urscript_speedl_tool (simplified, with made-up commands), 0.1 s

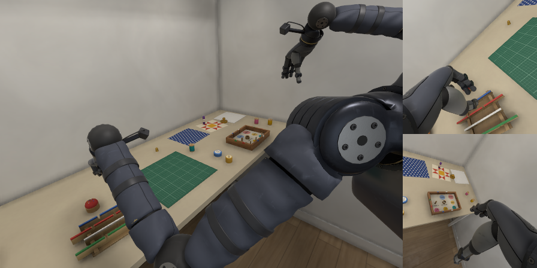R 346 140 781, 0 100 0, -6 0 100, 96, tips 15 -12 123, 21 106 124, 4 106 125, -13 107 122, -28 104 102. L -300 377 503, -3 100 4, 64 5 -77, 15, tips 15 -30 125, 24 -60 126, 6 -61 126, -10 -40 66, -21 -39 60. Base. Camera 542, -3 42 91, 100 6 0

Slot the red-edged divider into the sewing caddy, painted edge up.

right: speedl(in_tool([0.000, 0.000, 0.000, 0.00, 0.00, 0.00]), a=5)
right: rq_move(0)
right: set_thumb([0.000, 0.000, 0.000])
right: set_index([0.000, 0.000, 0.000])
right: set_middle([0.000, 0.000, 0.000])
right: set_ring([0.000, 0.000, 0.000])
right: set_little([0.000, 0.000, 0.000])
left: speedl(in_tool([-0.061, -0.007, 0.210, -0.05, -0.01, -0.16]), a=5)
left: rq_move(224)
left: set_thumb([0.000, 0.011, 0.010])
left: set_index([0.010, -0.022, 0.000])
left: set_middle([0.000, -0.006, 0.011])
left: set_ring([0.000, 0.000, 0.000])
left: set_little([0.000, 0.000, 0.000])
set_base([0.000, 0.000, 0.00])
